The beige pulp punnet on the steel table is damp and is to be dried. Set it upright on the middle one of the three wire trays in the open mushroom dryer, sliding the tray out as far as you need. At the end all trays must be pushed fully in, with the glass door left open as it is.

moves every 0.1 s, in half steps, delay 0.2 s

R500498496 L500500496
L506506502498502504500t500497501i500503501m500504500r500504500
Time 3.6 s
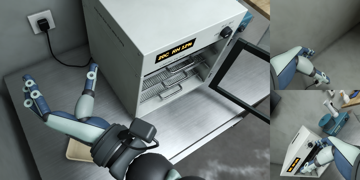C558 R600592344401497511509541591080t513490603i518589604m503590605r489590602e701614308 L476570297475483595597492524081t513510603i518411604m503411605r489410602e500568201

L516514512494506510500t500493501i500507501m500507500r500507500
L528526524488510516500t500490501i500510501m500510500r500510500
L538536532482514520500t500489500i500510500m500511500r500511500
L544542536480516524500t500489500i500510500m500511500r500511500
L546544536480516526500t500490500i500510500m500511500r500510500
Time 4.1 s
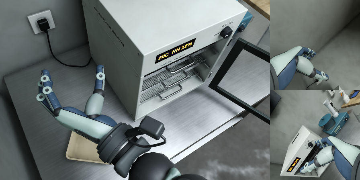C558 R600592344401497511509541591080t513490603i518589604m503590605r489590602e701614308 L481574302481487597598502519070t513502605i518420606m503419605r490419602e500568202

L548548534480516526500t500488500m500504500r500506500
L550550530480518526500t500499500i500499500r500501500
L550550528482518526500t500499500i500501500m500502500r500502500
L552554528482518528500t500491499i500506500m500504500
L554558528480516528500t501477496i500514498m500507499
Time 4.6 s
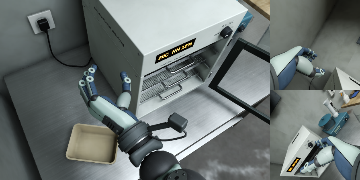C558 R600592344401497511509541591080t513490603i518589604m503590605r489590602e701614308 L494588312498504600596528501048t513490605i518429606m503429605r490429602e499569209

L558560526480516528500t500502500i500500499m500501500
R502500498 L564562526482516530500i500495500m500498500
L570568524484514530500
L574572518486514530500
L576570516488512530500
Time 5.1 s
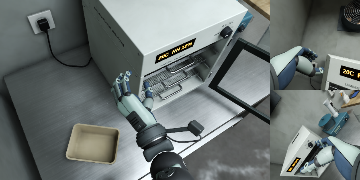C558 R600592344401497511509541591080t513490603i518589604m503590605r489590602e701614308 L509605320508522597584551481042t513487605i518433605m503432605r490431602e498570217

R502498498 L578570516488510530500
L574572518488508528500
L568572526486506528500
L568568538482506530500
L566566548478506530500
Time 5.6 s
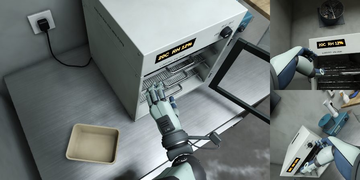C558 R600592344401497511509541591080t513490603i518589604m503590605r489590602e701614308 L529625326509536593565569467046t513490605i518431605m503431605r490431602e499577238

L564564552476504528500
L558560552476504526500
L548556550478504524500
L538544540482504520500
L528530528486504514500
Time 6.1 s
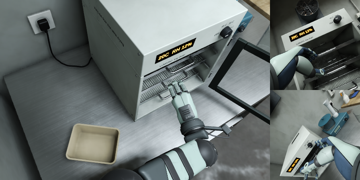C558 R600592344401497511509541591080t513490603i518589604m503590605r489590602e701614308 L545644340500556583544574449046t513490605i518431605m503431605r490431602e501598257

L516514514492502508500
hold
hold
L498498496
Lt500499500
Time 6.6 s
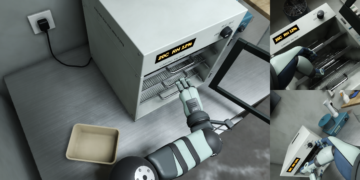C558 R600592344401497511509541591080t513490603i518589604m503590605r489590602e701614308 L550650345495563577536573442046t513490605i518431605m503431605r490431602e506604264

L500506506t500495500i500504500m500504500r500504500
L498516520t500494500i500505500m500505500r500505500
L496526534i500505500m500505500r500505500
L492532544t500496500i500505500m500505500r500505500
L492532544t500496500i500505500m500505500r500505500
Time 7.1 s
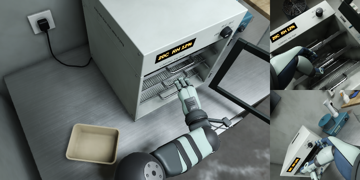C558 R600592344401497511509541591080t513490603i518589604m503590605r489590602e701614308 L550653349496563577536573442038t513486605i518435605m503435605r490435602e509602266

L494526536t500496500i500505500m500505500r500505500
L498520524t500496500i500505500m500505500r500505500
L498516516t500496500i500505500m500505500r500505500
L498510510t500495500i500505500m500505500r500505500
Lt500495500i500505500m500505500r500505500
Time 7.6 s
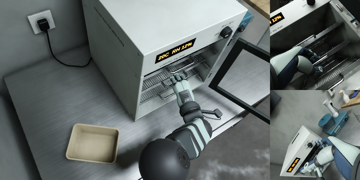C558 R600592344401497511509541591080t513490603i518589604m503590605r489590602e701614308 L549660359496563577536573442025t513480605i518443605m504442605r490442602e520600272

Lt500495500i500505500m500505500r500505500
Lt500495500i500505500m500505500r500505500
Lt500495500i500505500m500505500r500505500
Lt500495500i500506500m500505500r500505500
Lt500495500i500501500m500505500r500505500
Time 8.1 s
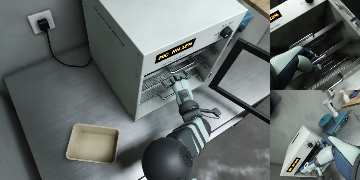C558 R600592344401497511509541591080t513490603i518589604m503590605r489590602e701614308 L548661361496563577536573442011t513473605i518450606m504450605r490450602e521601273

Lt500495500i500500499m500505500r500505500
L506498486t499495500m500505500r500504500
L514498472t500498499i500503499m500500499r500504500
L526498456t501489495i499511497m500502498
L534498440t503476488i499519493m500507496r501504498
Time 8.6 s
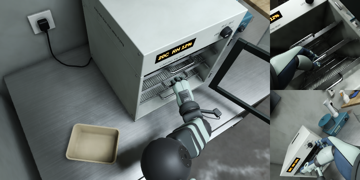C558 R600592345401497511509541591080t513490603i518589604m503590605r489590602e701614308 L550661359495563577536573442001t513466605i518449606m503456606r489457603e520601272

L542498428t505467478i498525488m501511494r501507497
L546496424t505468477i498525486m501510494r501506497
L546494422t505470478i496525486
L546490422t505471480m501504498
L542488426i498524487
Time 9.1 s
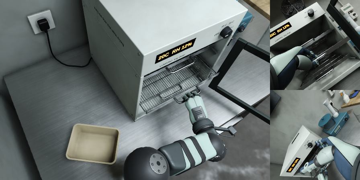C558 R600592345401497511509541591080t513490603i518589604m503590605r489590602e701614308 L559662344496564577536573442000t513458601i518454605m503463602r490462601e513611271

L536488436r500502499
L528488450t506471479m500505497
L520488462
L510490474
hold
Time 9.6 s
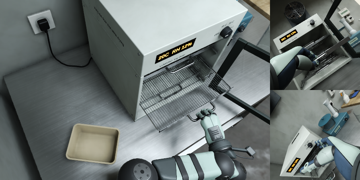C558 R600592345401497511509541591080t513490603i518589604m503590605r489590602e701614308 L569662329495564577536573442000t514459602i518455605m505462602r490463600e510628269

hold
hold
Lt504471480i498522488m499506496r500501500
Lt501485492i499511495m499503498r501500500
L500490492t501500500i500501500m501500500r500500499
L498490492t501501500i500499500m501499501r500500499
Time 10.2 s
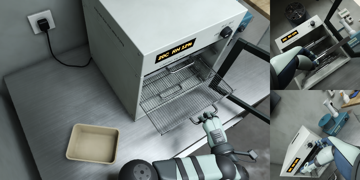C558 R600592345401497511509541591080t513490603i518589604m503590605r489590602e701614308 L570662327495564577536573442000t514460602i518455605m505463602r490463600e510630269

Lm501498501r500499500
Lt500499499i500500499m501498500r500498501
Lt499500499i500499499m501496500r500496501
Lt499505500i500495500m501490501r499492501
L502494492t498512501i500491501m500484502r499486501
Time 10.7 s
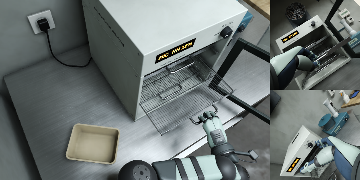C558 R600592344401497511509541591080t513490603i518589604m503590605r489590602e701614308 L569662327495564577536573442000t515464603i518453605m506462603r490462600e510630269

L502484478t497517501i500489501m498479502r500484501
L498480464500500498500t498517501i500488500m498482501r500483501
L480504458498496492500t499513501i499488500m498487501
L460538456494494486500t500509500i499491500m499492501r500488500
L448564460490494482500m499496501
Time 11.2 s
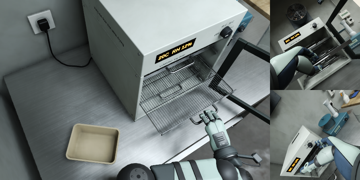C558 R600592344401497511509541591080t513490603i518589604m503590605r489590602e701614308 L570659323496563577537573442027t512480604i518441606m505440604r489444602e508632267

L438580460488492480500
L412592460488486478500m498505499
L488500494500500496500t500503500i500509500m498506499r492512501
R482496494 L488500494i500510500m498507499r490513501
R492496494 Li500510500r490514501
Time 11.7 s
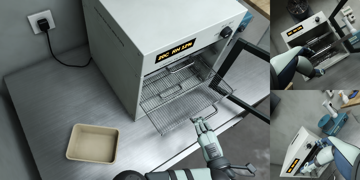C558 R603592345401496511509541591080t513490603i518589604m503590605r489590602e701613308 L566665317500566575543568440053t512489604i518423605m506425606r497420601e503631263

R502496494 Lm498505498r490514500
R502496494 Li499509499m498505498r490515500
Li500509499m498505498r490515499
L488508492i500509500r491516499
L488506494r491516499
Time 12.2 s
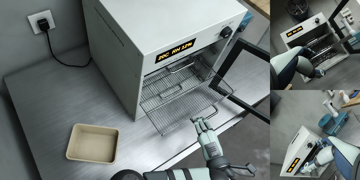C558 R601592345401496511509541591080t513490603i518589604m503590605r489590602e701613308 L566664317501566575541568440050t512491604i517428605m504429605r494425602e503631264

Li500508500m499504499
L488508494r492515499
L490508494m499503500r493515499
L490508494
L490508494
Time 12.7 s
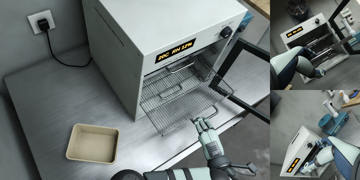C558 R601592345401497511509541591080t513490603i518589604m503590605r489590602e701613308 L566663317502566575541568440048t512491604i517431605m502431605r491428602e503631264

R496498494 L490508496i501504500r494513498
L492508496i501503500m501501500
L494502492t500498500i500502500r498506500
L496492488i500499500r500503500
L496482484498494494500t500498500m501501500
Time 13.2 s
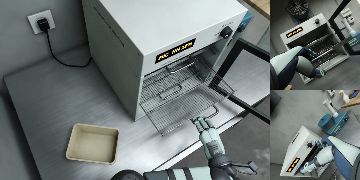C558 R601592344401497511509541591080t513490603i518589604m503590605r489590602e701613308 L567662318501566575542568440046t512491604i518434605m502432605r489431602e504631264

L494478480498492490500
L486484478496490486500
R504498498 L474492478494486482500r501500500
L466500478492482480500r501499500
L460502476492482478500
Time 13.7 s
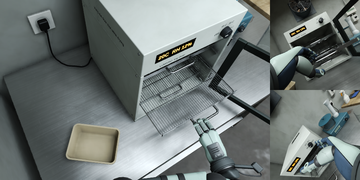C558 R600592344401497511509541591080t513490603i518589604m503590605r489590602e701614308 L565659314502568574549564440045t512490604i518433605m503433605r489434602e502637261

L454516476494482478500r500499500
L452542478494482480500
L454568484494484484500e480512466
L456586492496486488500e482504472
L446586496496488488500
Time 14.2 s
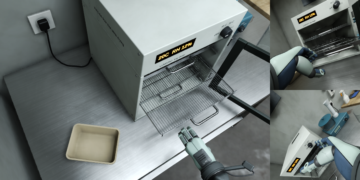C558 R600592344401497511509541591080t513490603i518589604m503590605r489590602e701614308 L554663308504572569569548446044t512489604i518433605m503433605r490433602e495644250

L428570498498490486500
L408548500498490486500
L398522502500490486500
L398498502500490486500
L406480502502492488500
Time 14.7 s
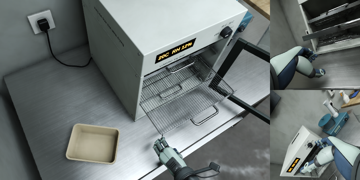C558 R600592345401497511509541591080t513490603i518589604m503590605r489590602e701614308 L537683308505573568580537453044t512489604i518433605m503433605r490432602e488638242

L418476500502494488500
L428476500498492490500e528358524
L428476498496490492500e538364516
L426478496496490492500e534386492
L412478494494490490500
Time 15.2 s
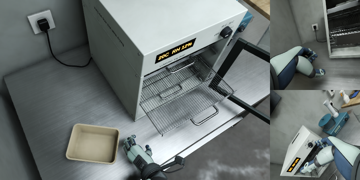C558 R600592344401497511509541591080t513490603i518589604m503590605r489590602e701614308 L513679309509572569587528459044t512489604i518433605m503433605r490432602e485607240

R498496494 L396478492492488486500
L390486490490486484500
L390492488488486484500
L392500488488488482500
L396506486488488480500
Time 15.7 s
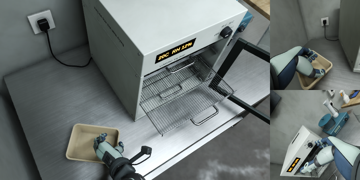C558 R600592344401497511509541591080t513490603i518589604m503590605r489590602e701614308 L488674308510575565593515468044t512489604i518433605m503433605r490432602e488588229

L400512484488488482500
L412516484488488484500
L432516486490490486500
L456510490494494490500
L480504494
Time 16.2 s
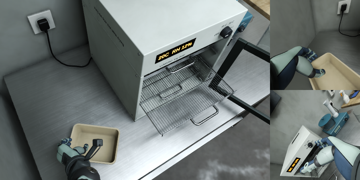C558 R600592344401497511509541591080t513490603i518589604m503590605r489590602e701614308 L461676304517580558597496478044t512489604i518433605m503433605r490432602e485590220

hold
hold
hold
L502498498
hold
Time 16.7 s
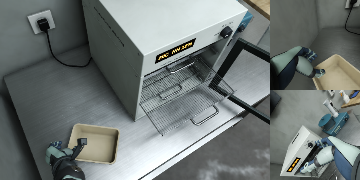C558 R600592344401497511509541591080t513490603i518589604m503590605r489590602e701614308 L455678303519580556598491481044t512489604i518433605m503433605r490432602e484591220

L504502508t500496500i500503500m500503500r500503500
L508508526500502502500t500495500i500505500m500505500r500505500
L510520534500502504500t500495500i500505500r500505500
L508532526t500496500i500505500m500504500r500505500
L504538514500500502500t500496500i500505500m500504500r500505500
L502534506t500496500i500505500m500504500r500505500
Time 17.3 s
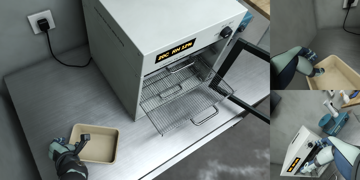C558 R600592344401497511509541591080t513490603i518589604m503590605r489590602e701614308 L456680308518581556598492480036t512485604i518437605m503437605r490437602e485592225

L502522502t500496500i500505500m500504500r500505500
L500510498t500496500i500505500m500504500r500505500
Lt500496500i500505500m500504500r500505500
Lt500496500i500505500m500504500r500505500
Lt500496500i500505500m500504500r500505500
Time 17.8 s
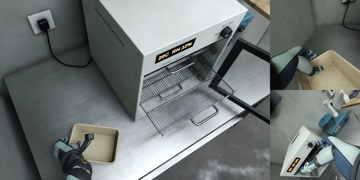C558 R600592344401497511509541591080t513490603i518589604m503590605r489590602e701614308 L457688310517581556598493480024t513480604i518444605m503443605r490444602e485597230

Lt500496500i500505500m500504500r500505500
Lt500496500i500505500m500504500r500505500
Lt500496500i500505500m500504500r500505500
Lt500495500i500506500m500504500r500505500
Lt500495500i500505500m500504500r500505500
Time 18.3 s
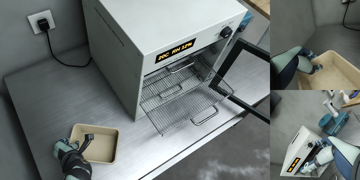C558 R600592344401497511509541591080t513490603i518589604m503590605r489590602e701614308 L457688310517581556598493480012t513474604i518452606m503449605r490452602e485597230

Lt500495500m500505500r500503500
Lt499500500m500505500
L502488498m500505500
L502466498t500494498i499505498m500499499r500504500
L506444494t501489497i499507498m500499499
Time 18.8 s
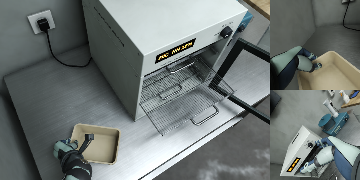C558 R600592344401497511509541591080t513490603i518589604m503590605r489590602e701614308 L457688310517581556598493480002t513470605i518456606m503455605r490458602e485597230

L514426486500496500500t502485495i499508497m500500499
L524418476500492500500r501503499
L534416466500488500500t501488496
L542414460498486500500r501504498
L544414460498484500500r500503498
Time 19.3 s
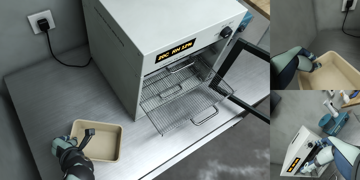C558 R600592344401497511509541591080t513490603i518589604m503590605r489590602e701614308 L459672308516581557598493482000t513469604i518457606m503457604r489460603e487587224

L542418462500486500500e534448466
L538424464500486500500e534456468
L530440470500488500500
L522456480500492500500
L514474488
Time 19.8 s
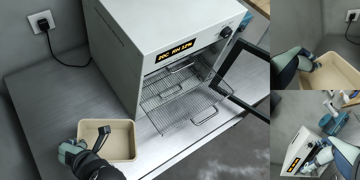C558 R600592344401497511509541591080t513490603i518589604m503590605r489590602e701614308 L470650298508581558600493496000t513469605i518457606m503457604r489460602e496572213

hold
L500498498498500500500
hold
hold
L524500506502496498500
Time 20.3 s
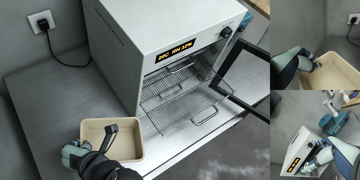C558 R600592344401497511509541591080t513490603i518589604m503590605r489590602e701614308 L473644295506581558600493499000t513469605i518457606m503457604r489460602e500568211

L550500518502492498500
L576500530500490498500
L594500540500488496500
L604500544502486496500
L604500542502484496500
